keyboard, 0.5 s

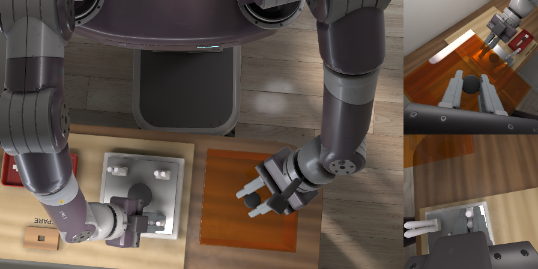R -96 1136 -65, 58 81 -6, -9 -1 -100, 12. L 88 950 -15, -54 76 -36, -55 1 84, 29. Base. Camera 1288, 0 99 11, 100 0 0

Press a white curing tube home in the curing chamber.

R> f22 w1 x11 L> x29
